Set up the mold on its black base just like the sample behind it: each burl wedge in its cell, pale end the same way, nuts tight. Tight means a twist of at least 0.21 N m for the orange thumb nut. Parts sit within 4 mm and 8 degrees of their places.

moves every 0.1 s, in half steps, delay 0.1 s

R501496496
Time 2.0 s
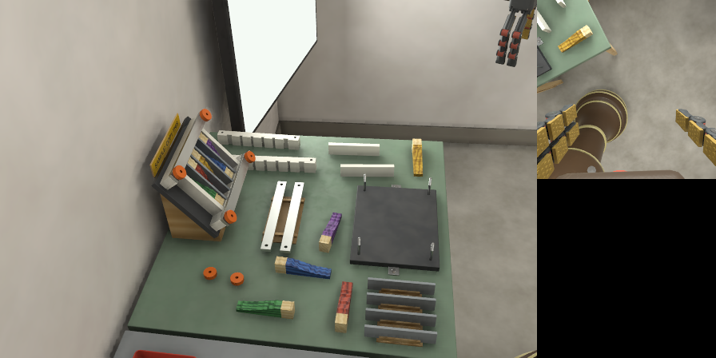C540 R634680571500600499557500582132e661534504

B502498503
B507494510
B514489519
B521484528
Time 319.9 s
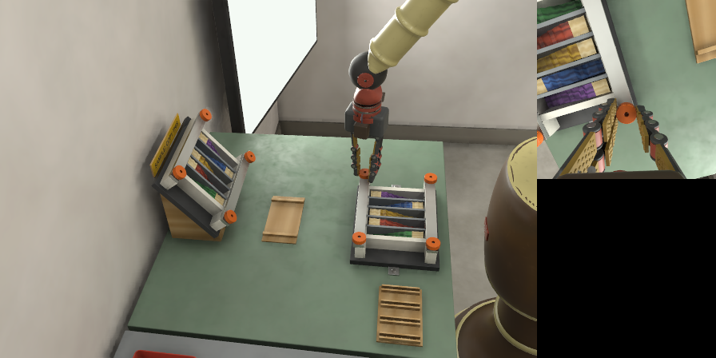C540 R539730528501600500409501542027e606582511

R502498501500500500500
hold
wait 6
R500498500499548502505
R500498500499596502500
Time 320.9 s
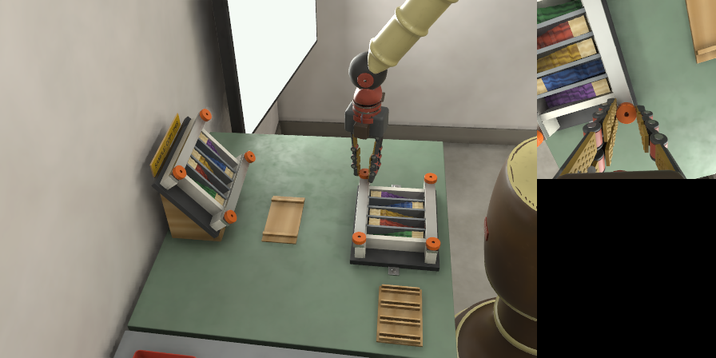C540 R539730528501600500415500553027e607582511

R500498500500616500500
R500498500500616500500
R500498500499618502500
R500498500499618502500
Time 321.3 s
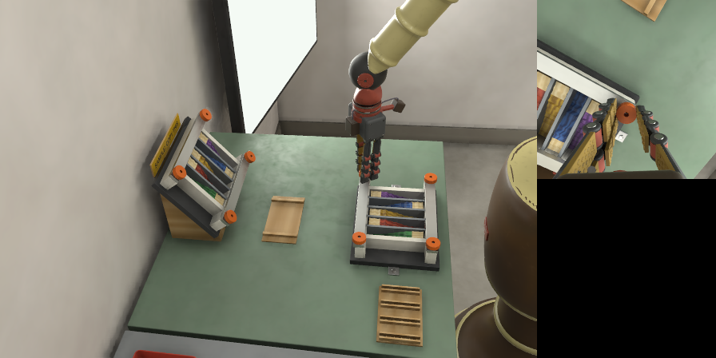C540 R540730529501600500483500599028e606582511

R500498500499618502500
R500498500499618502500
R500498500499618502500
R500498500500616500500
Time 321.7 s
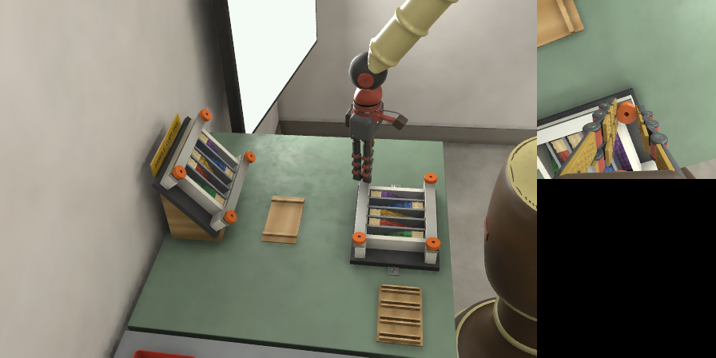C540 R540730528500600499563500577028e606581511

R500500500500616500500
R500500500499618502500
R502500501499618502500
R502500501500618500500
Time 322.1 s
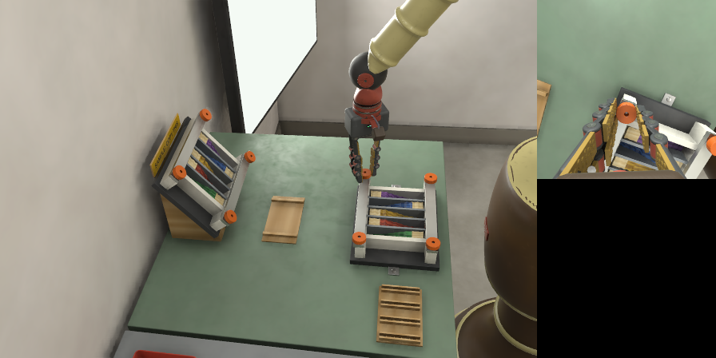C540 R540730528500600499600501503028e606582511

R502500501500616500500
R502500501499616502500
R500500500500618500500
R503500499500618500500
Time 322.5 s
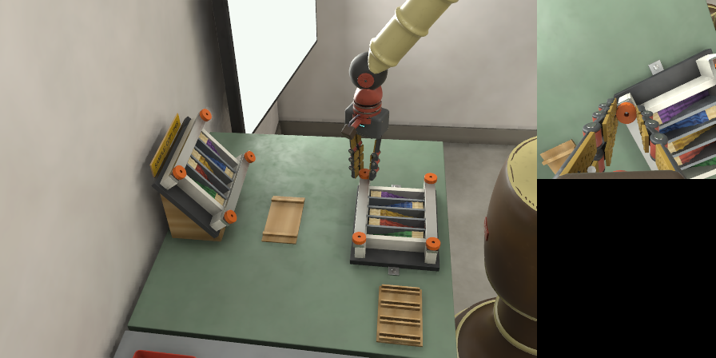C540 R540730527499600500568500427028e606582511

R502500501499618502500
R502500501499610502514
R502500501500580500509
R502500501500544500500
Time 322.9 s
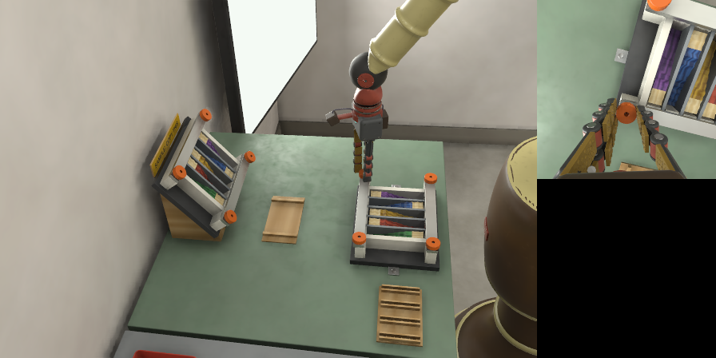C540 R540730527500600500500500400028e606581511

R502500501499518502500
R502500501
hold
hold
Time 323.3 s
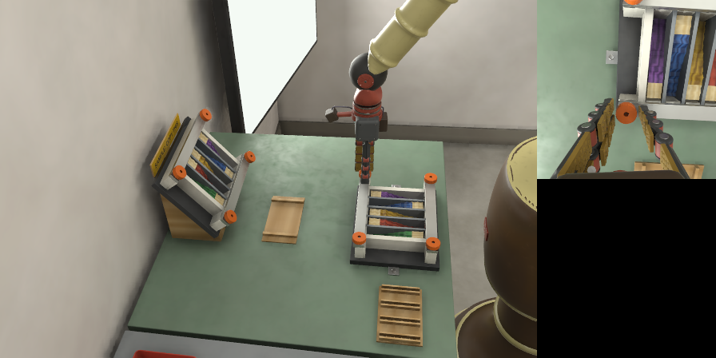C540 R539731527499600500492500400037e606582511

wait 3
R502496501500454500500
R502496501500408500500
R502496501500386500500
R502498501500386500500
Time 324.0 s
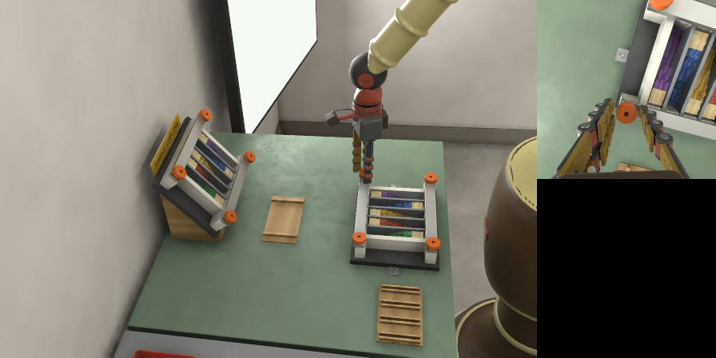C540 R540731527499600500534500406037e606582511

R502498501500386500500
R503498499500386500500
R502496501500386500500
R502496501500386500500
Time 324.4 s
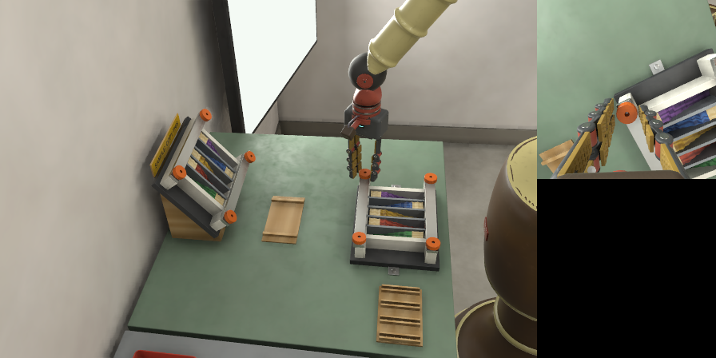C540 R540731527499600499588500453037e606582511

R502496501499386502500
R502498501499386502500
R504496501502386501500
R503496503502386501500
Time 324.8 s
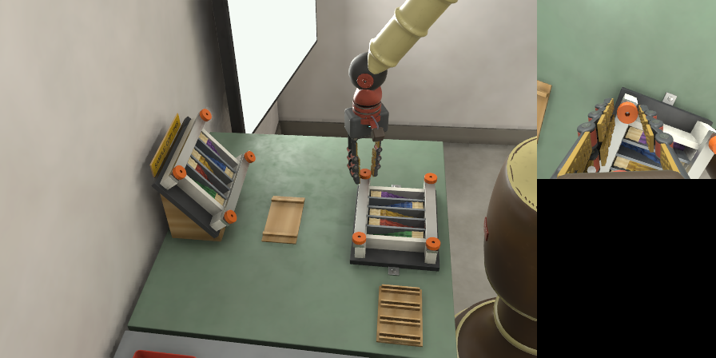C540 R540731528499600499590501543037e606582511

R502496501500386500500
R500496500500386500500
R500496500500386500500
R502498501500388500500
